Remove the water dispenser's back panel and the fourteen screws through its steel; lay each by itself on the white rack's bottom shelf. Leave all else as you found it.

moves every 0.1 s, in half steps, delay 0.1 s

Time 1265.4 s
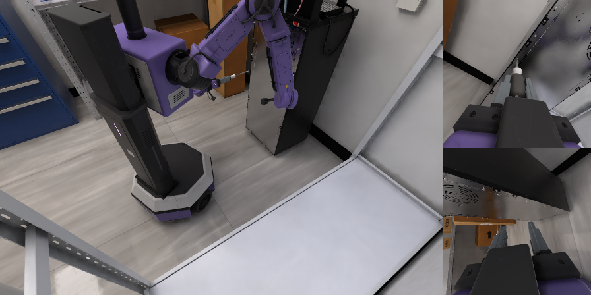C549 R570651465523550583539574445047e526546429 L504687561586500551543447427029e382650538

L506500505367500424500e502502497
L506500505366500423500e502502497
L506500505366498423500e504504495
L506500505366498423500e504504495
L506500505366500423500e504504495
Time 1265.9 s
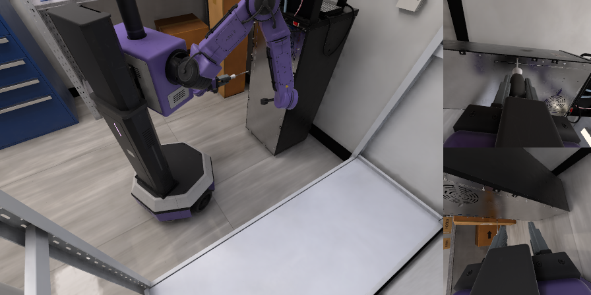C549 R570651465523550583539574445047e527546429 L504687561586500551499400501029e381651537

L506500505366500423500e502504497
L506500505367500424500e504504495
L506498505367498424500e505502496
L506498505367498424500e505502496
L506500505366498423500e505502496
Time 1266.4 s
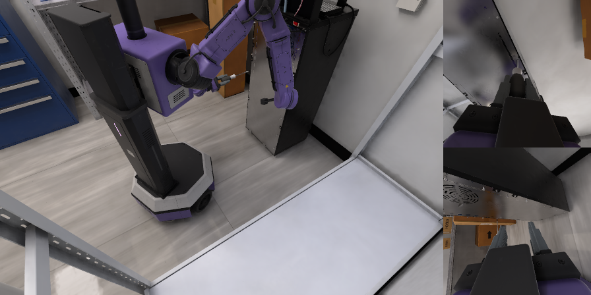C549 R570651465523550583539574445047e527546429 L504687561586500551456449574029e381652537

L506500505366500423500e504504495
L506500505366500423500e504504495
L506498505366500423500e504502495
L505500504374498429500e504502498
L502500501415498451500
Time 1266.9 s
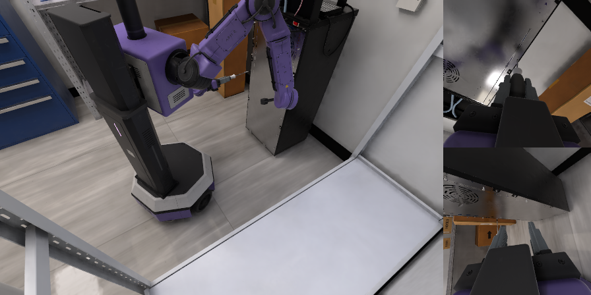C549 R570651465523550583539574445047e527546429 L504687561586500551456548576029e381652536

L498500499461498479500
L497500498500498503500
L498500499527500517500
L498500499559500535500e498500499
L499500502587500550500
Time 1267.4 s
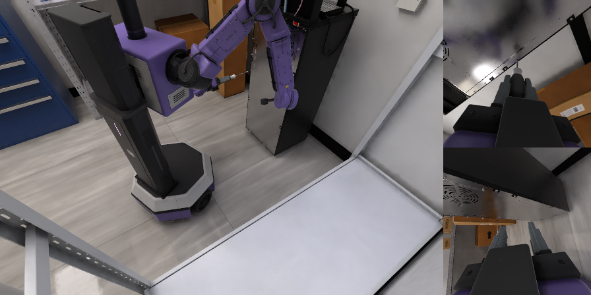C549 R570651465523550583539574445047e527546429 L504686560586500551460563566029e380652536

L500500500608500563500e498500499
L500500500616500569500
L500500500619500571500e502500501
L500500500619500571500
L499500502619500571500e502500501
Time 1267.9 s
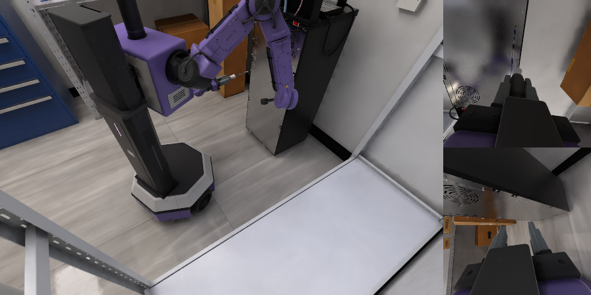C549 R570651465523550583539574445047e527546429 L504686560586500551449493586029e380652536

L499500502619500571500
L500500503621500572500e502500501
L502500501622500570500
L500500500622500570500e502498501
L500500500619500571500
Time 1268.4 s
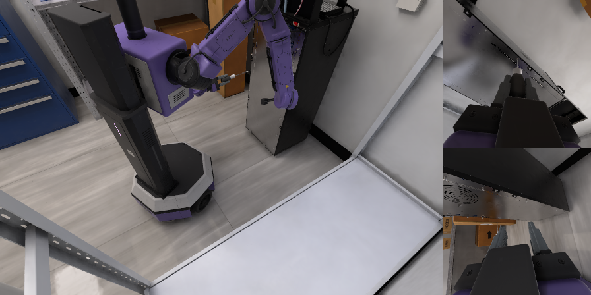C549 R570651465523550583539574445047e527546429 L504686560586500551478410537029e380651537

L500500500619500571500e502498501
L500500500619500571500
L500500500621500572500e500500503
L500500500621500572500
L499500502621500572500e502498504
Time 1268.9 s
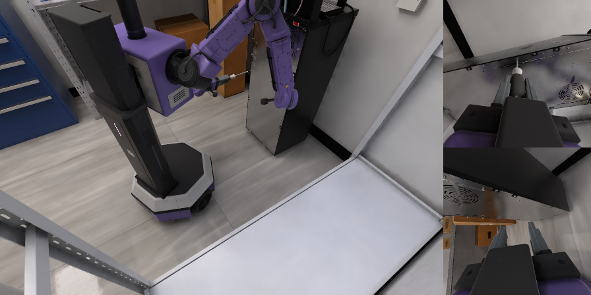C549 R570651465523550583539574445047e527546429 L504686560586500551525413458029e381651538

L499500502621500572500
L500500500620500569500e502498501
L500500500620500569500
L502500501619500571500e502498501
L502500501621500572500
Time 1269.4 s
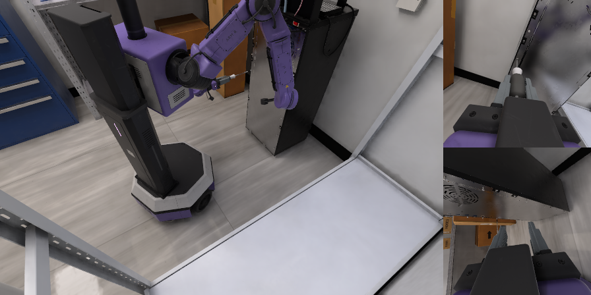C549 R570651465523550583539574445047e527546429 L504687560586500551551490414029e381650539

L500500500621500572500e503498502
L502502501616500569500
L503502502595500556500
L506500505568500542500
L506500505540498524500
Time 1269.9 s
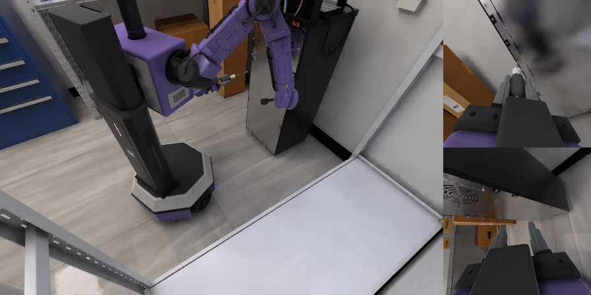C549 R570651465523550583539574445047e527546429 L504687560586500551536570439029e382649539

Le504502498
hold
hold
L503500502499500502500
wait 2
L505500504459500478500
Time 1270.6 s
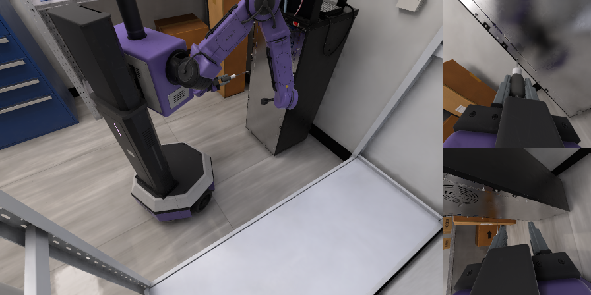C549 R570651465523550583539574445047e526546429 L504687561586500551531580449029e382649540

L506500505419500454500e502504494
L506500505386500435500e500506493
L506500505375500427500e500506493
L506498505369498425500e502504494
L506498505367500424500e501504496
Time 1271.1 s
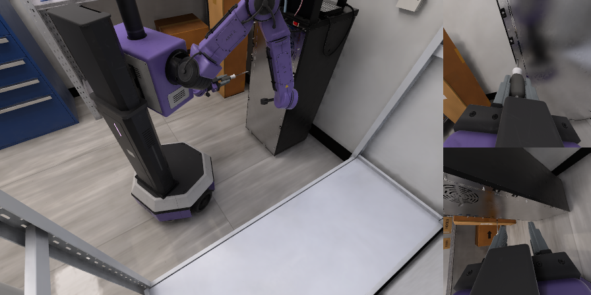C549 R570651465523550583539574445047e526546429 L504687561586500551548536420029e382650539

L506498505367500424500e502504494
L506500505367500424500e502504494
L506500505366498423500e504504495
L506500505366498423500e502504497
L506500505366498423500e502504497
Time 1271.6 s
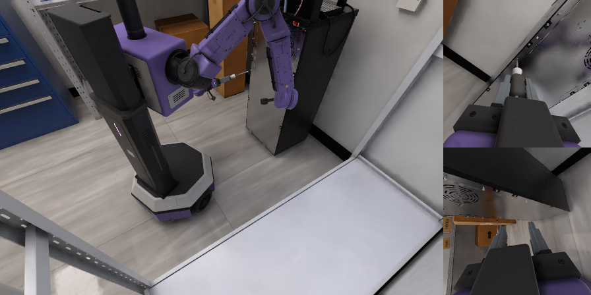C549 R570651465523550583539574445047e527546429 L504687561586500551541439432029e381651538

L506500505366500423500e502502497
L506500505366500423500e504502495
L506500505367500424500e504502495
L506500505367498424500e504504495
L506500505367498424500e504504495
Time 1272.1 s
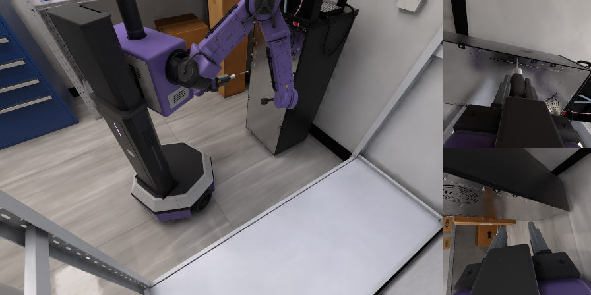C549 R570651465523550583539574445047e527546429 L504687561586500551494401510029e381651537

L506500505366498423500e504504495
L506500505366500423500e502502497
L506500505366500423500e504502498
L506498505367498424500e504502498
L506498505367498424500e505502496
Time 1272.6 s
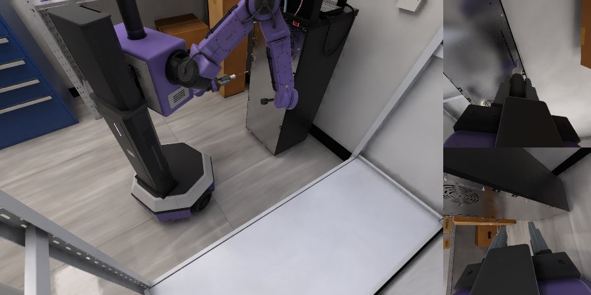C549 R570651465523550583539574445047e527546429 L504687561586500551454459578029e381652536

L506498505366498423500e504502495
L506500505366500423500e504502495
L505500504375498427500e504502495
L502500501415498451500
L498500499459498478500
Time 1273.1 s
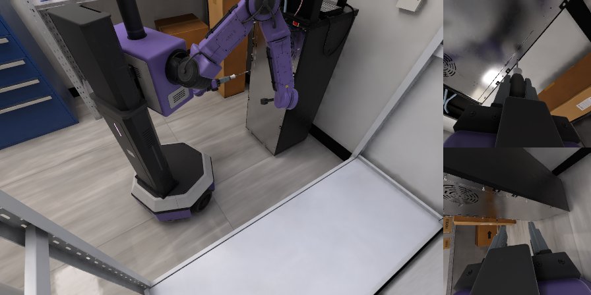C549 R570651465523550583539574445047e527546429 L504687561586500551458556572029e380652536

L496500499502498501500
L497500500527500517500
L497500500560500536500e497502500
L500500500586500552500
L500500500606500562500e498502499
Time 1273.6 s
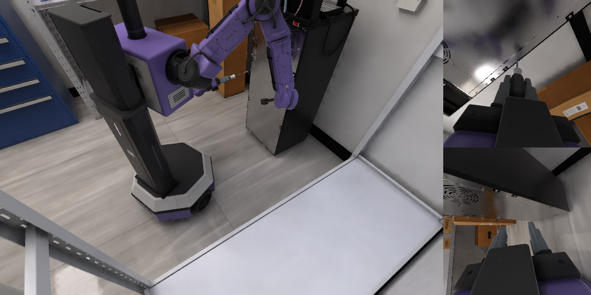C549 R570651465523550583539574445047e527546429 L504686560586500551459559570029e380652536

L500500500616500569500
L500500500619500571500e502498501
L500500500619500571500
L500500500619500571500e502498501
L500500500619500571500
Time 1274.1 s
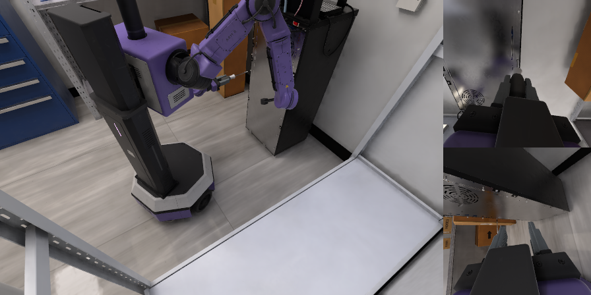C549 R570651465523550583539574445047e527546429 L504686560586500551451474583029e380652536

L500500503621500572500e500500500
L500500503622500570500
L499500502622500570500e502500501
L500500500622500570500
L500500500619500571500e500500503
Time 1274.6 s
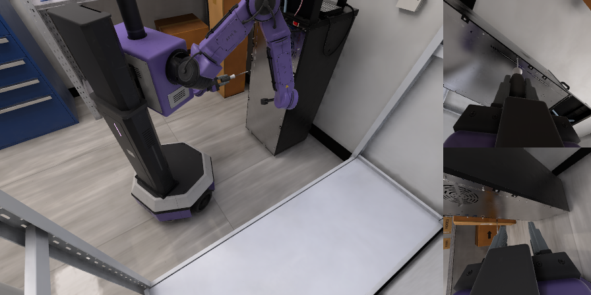C549 R570651465523550583539574445047e527546429 L504686560586500551482406530029e380651537

L500500500619500571500
L500500500619500571500e502500501
L500500500621500572500
L500500500621500572500e502498501
L500500500621500572500
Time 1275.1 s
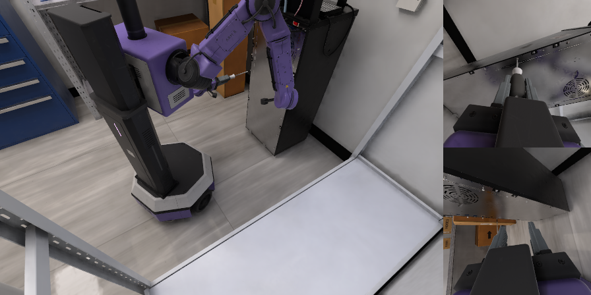C549 R570651465523550583539574445047e526546429 L504686560586500551529418451029e380651538

L500500500620500569500e502498501
L499500502620500569500
L499500502621500572500e503498502
L502500501621500572500
L502500501621500572500e503498502
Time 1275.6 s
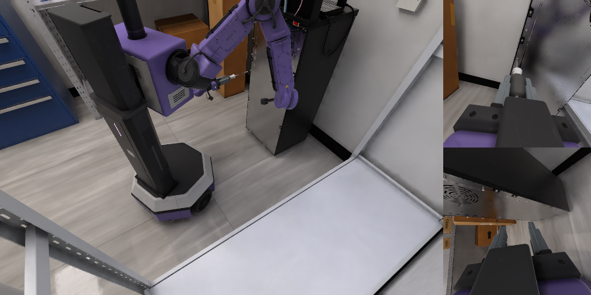C549 R570651465523550583539574445047e527546429 L504687560586500551551499414029e381650539

L502500501616500569500
L503500502595500556500
L506500505570500540500
L505500504540500524500
hold
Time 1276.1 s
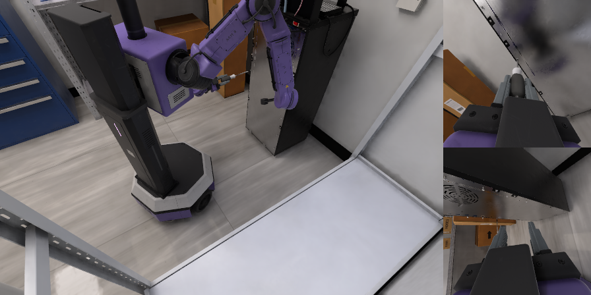C549 R570651465523550583539574445047e527546429 L504686560586500551536571439029e382649540

L503500502
hold
hold
hold
L505500504459498478500e500506493
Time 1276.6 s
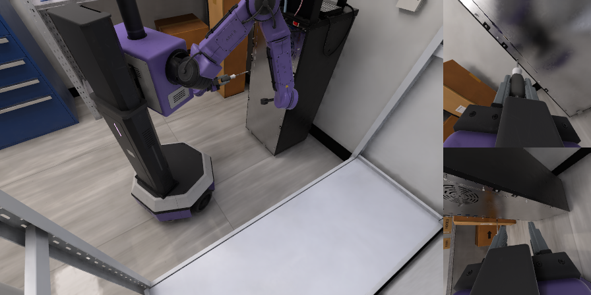C549 R570651465523550583539574445047e527546429 L504686561586500551530580449029e382649540

L506500505419498454500
L506500505386498435500e501508491
L506500505375500427500e500506493
L506500505369500425500e500506493
L506500505367500424500e502504494
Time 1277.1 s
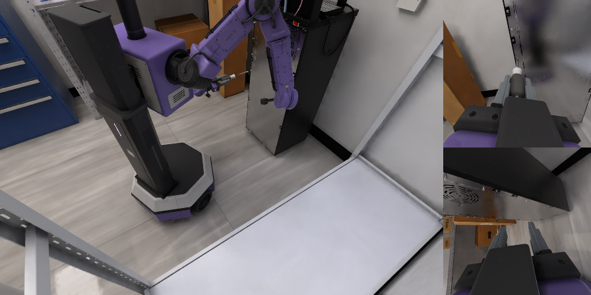C549 R570651465523550583539574445047e527546429 L504687561586500551549527417029e382650539

L506498505366500423500e501504496
L506498505366500423500e502504497
L506498505366498423500e502504497
L506498505367498424500e502502497
L506500505367500424500e504502495
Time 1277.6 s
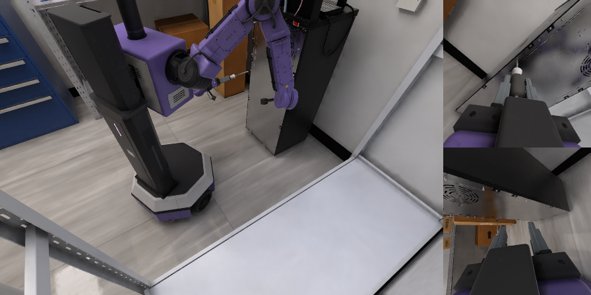C549 R570651465523550583539574445047e527546429 L504686560586500551537431438029e381651538

L506500505367500421500e504504495
L506500505367500421500e504504495
L506498505366498423500e502504497
L506498505367500424500e502502497
L506498505367500424500e502502497
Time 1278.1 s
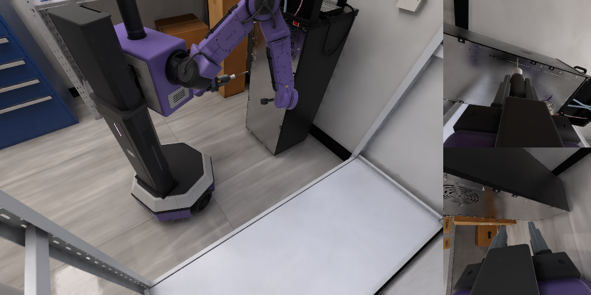C549 R570651465523550583539574445047e526546429 L504686560586500551489402518029e381652537

L506500505366500423500e504502495
L506498505366498423500e504502495
L506500505366498423500e505502496
L506500505367498424500e505502496
L506500505367498424500e505502496
